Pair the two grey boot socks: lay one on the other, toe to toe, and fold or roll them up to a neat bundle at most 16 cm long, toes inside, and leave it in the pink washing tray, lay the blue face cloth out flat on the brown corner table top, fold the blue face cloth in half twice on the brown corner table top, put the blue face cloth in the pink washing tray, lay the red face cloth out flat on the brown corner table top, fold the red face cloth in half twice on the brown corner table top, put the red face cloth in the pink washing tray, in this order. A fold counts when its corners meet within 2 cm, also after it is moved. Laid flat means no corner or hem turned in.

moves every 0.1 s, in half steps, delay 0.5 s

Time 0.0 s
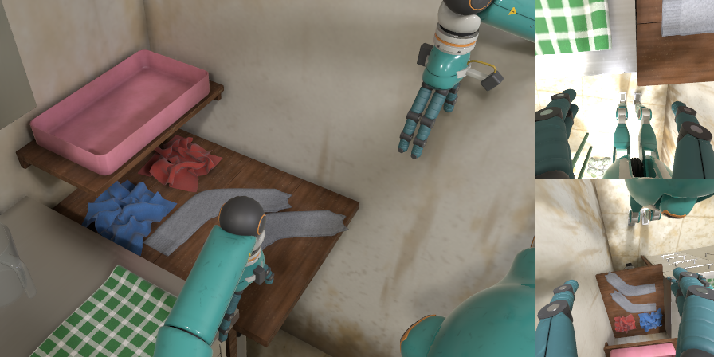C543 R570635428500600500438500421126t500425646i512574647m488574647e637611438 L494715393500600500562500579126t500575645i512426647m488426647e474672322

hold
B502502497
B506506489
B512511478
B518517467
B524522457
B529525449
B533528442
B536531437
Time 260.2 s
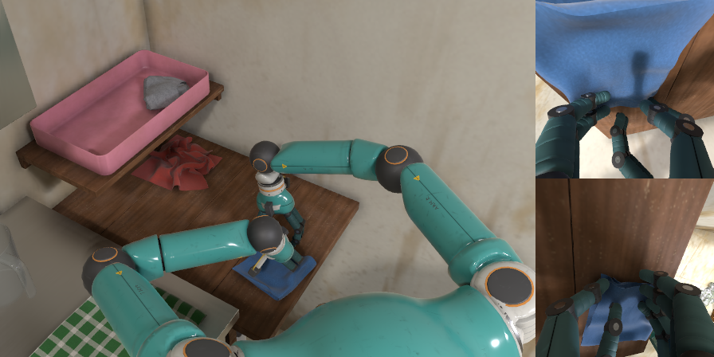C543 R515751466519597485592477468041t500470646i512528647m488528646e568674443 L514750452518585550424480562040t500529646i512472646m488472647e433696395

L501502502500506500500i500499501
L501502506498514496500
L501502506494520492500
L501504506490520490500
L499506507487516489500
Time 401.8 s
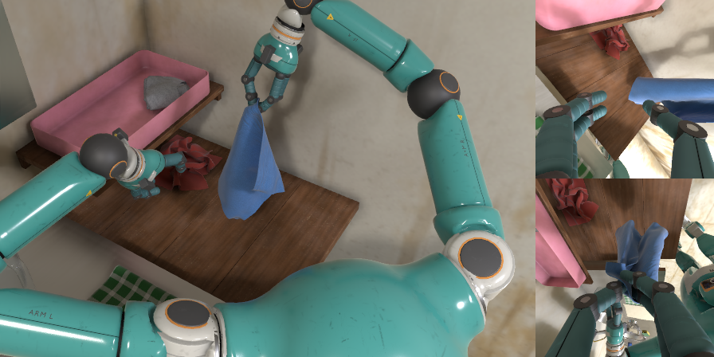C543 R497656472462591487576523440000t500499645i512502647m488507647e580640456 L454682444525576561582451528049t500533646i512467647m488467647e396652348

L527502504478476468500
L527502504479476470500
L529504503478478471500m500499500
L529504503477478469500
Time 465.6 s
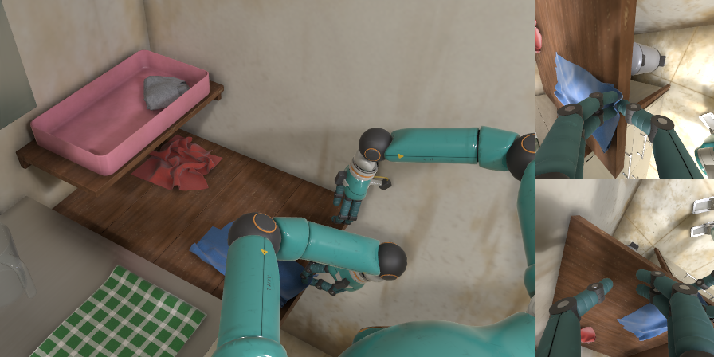C543 R549735475478597513505515401032t500475645i512524647m488523647e625658434 L533756435445577533566564461000t500497643i512483646m488483646e498679402

hold
hold
hold
L495490498503492494500
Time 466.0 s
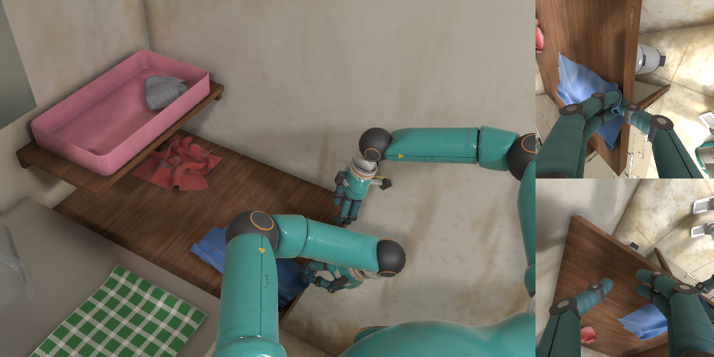C543 R549735475478597513505515401032t500475645i512524647m488523647e625658434 L532755435445577533566564461000t500496643i512485646m488485645e497678403

R499502498501498502500 L489478497508482489500
R498502496 L484468495511474483500
R497502495503498501500 L483464493514468479500e462472498
L480460493515466478500e464458497
R498502496502496499500 L482460492515464478500e462464493
R497502495503494501500 L482462492514464479500
R495502491503494501500 L482466492514464479500
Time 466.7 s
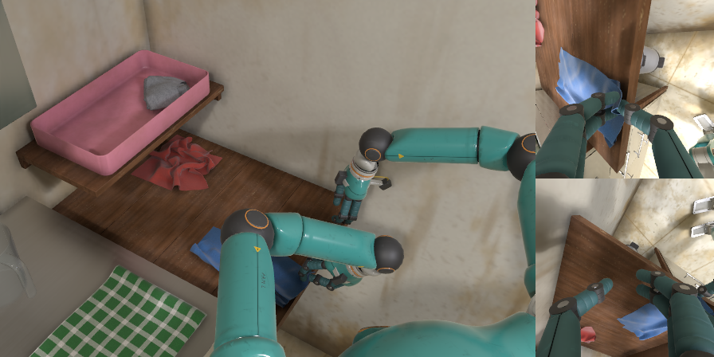C543 R549735475478597514506515401032t500475645i512524647m488523647e625658434 L531752435446578532571562467000t500496643i512485646m488485646e494677402

R497504490504494500500 L482470487515462481500
R494502489505492502500 L482472487514462483500
R492502486508490502500 L483476486512462484500e470486491
R493502483508488502500 L484480483512460484500e475472491
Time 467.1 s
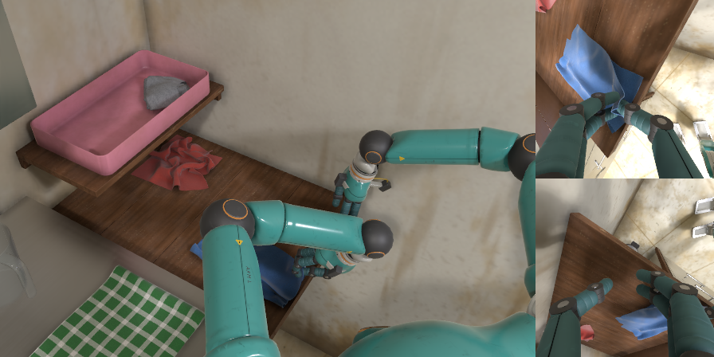C543 R548736474477596515509517402032t500475645i512524647m488523647e625658434 L527743433453584527587550498000t500496643i512485646m488485645e483669401

R492502481508488502500 L485480481512460484500e474474489
R491502484508488502500 L483480482512460484500e473486487
R491502484508488502500 L484482483512460484500
R493504483507488501500 L484484483512460484500
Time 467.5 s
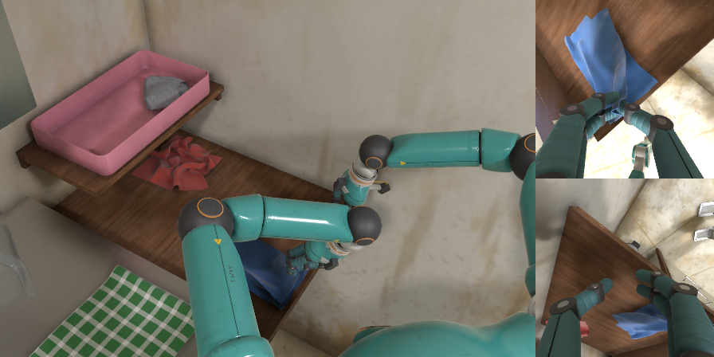C543 R547736472476596517513520403032t500475645i512524647m488523647e626658434 L523737431458587524590537524000t500496643i512485646m488485645e477667399

R493504483509488500500 L485484481513460486500
R491502482510486501500 L483482482511462487500
R490504481511486503500 L483482482512462484500
R489508479511484503500 L483486482512460484500
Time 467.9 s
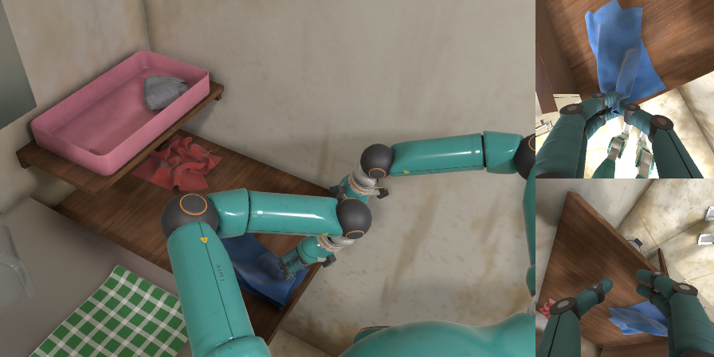C543 R545736469472594520521527406032t500475645i512524647m488524647e628657433 L520732427462590520582523553000t500496643i512486646m488486645e471663397

R485512472514480504500 L485490481513460486500
R484518466517474502500 L485494481514460488500
R481524460521470505500 L485496481516460487500
R478528455522468507500 L485500481516462487500
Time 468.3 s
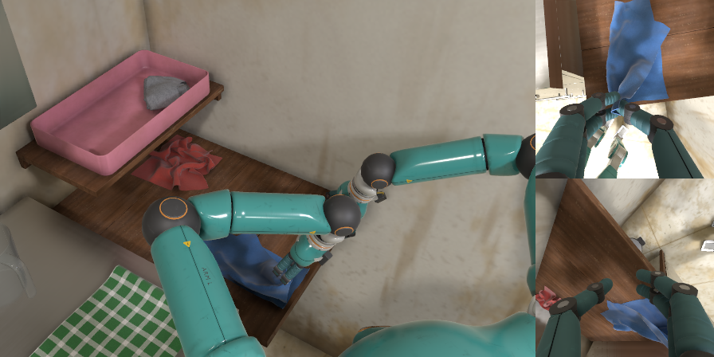C543 R543737465470592524530533411032t500475645i512524647m488524647e628657433 L516728423466592518563508577000t500496643i512486646m488486645e464662394

R477528453523466506500 L485504481517464489500
R476526456523466506500e496528505 L485502481515464490500
R479524461521470505500 L487502484513468491500
R483522468516476505500 L488504486511472492500
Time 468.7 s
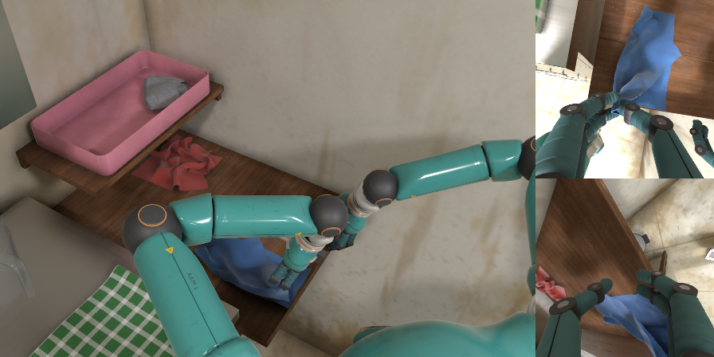C543 R540740459463589528543543421032t500475645i512524647m488524647e629658433 L513726419471594518537493593000t500496643i512486646m488486645e457662390

R487518475514480504500 L492502489508478494500
R491512482510484501500 L494500492506484494500e492496493
R494506489505492502500 Le495494496
R498502496
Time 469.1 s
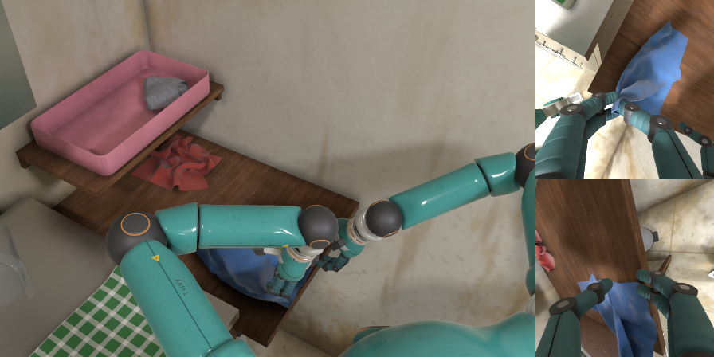C543 R535745449452582532559557443032t500475645i512524647m488524647e629664434 L510726414474594522509479597000t500496643i512486646m488486645e452663386

L500500500
L500502500500500500500
hold
hold
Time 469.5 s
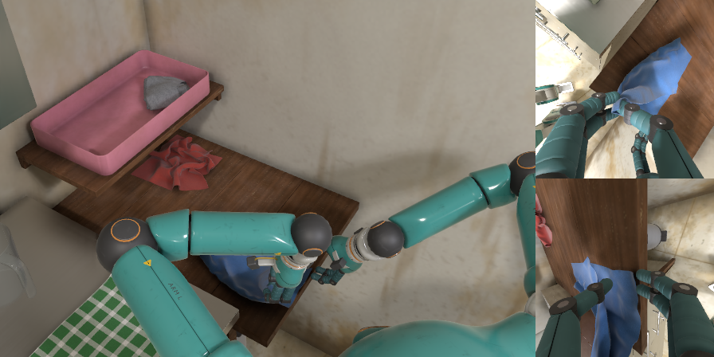C543 R531749443445577532565564459032t500475645i512524647m488524647e629670435 L508726412475594524490472596000t500495643i512486646m488487645e449664384

R496516497
R493532495501500497500
R493534495e483524502
R494526497e488518502
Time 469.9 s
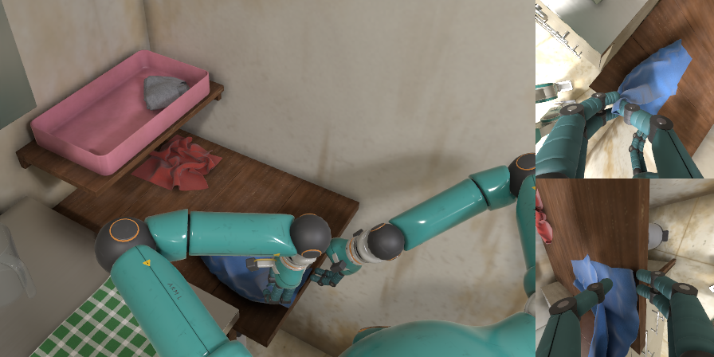C543 R531750443444576533565564460032t500475645i512524647m488524647e629671435 L507727412475594525490472595000t500495643i512486646m488487645e449663384

R495514496e494512501
R498506496e498506501
hold
hold
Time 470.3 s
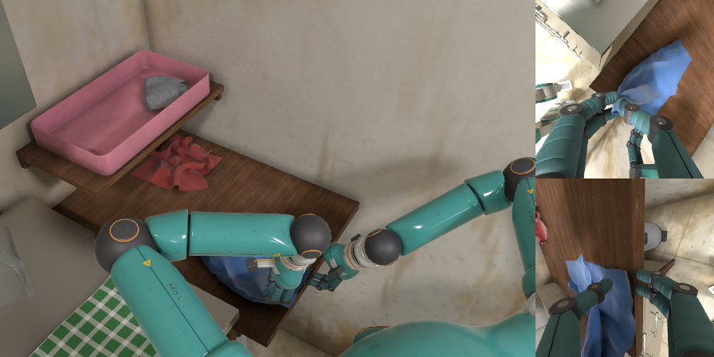C543 R530755442445577533566564460032t500475645i512524647m488524647e626675435 L507727412475594525490472595000t500495643i512486646m488487645e449663384

hold
R500502500
R500504500
R500504500
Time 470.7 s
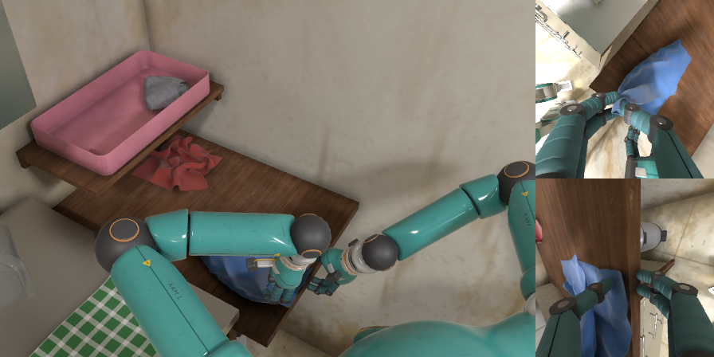C543 R530757441445577533566564460032t500475645i512524647m488524647e626676435 L508727412475594525490472595000t500495643i512486646m488487645e449663384

R501504502
hold
hold
R500500500
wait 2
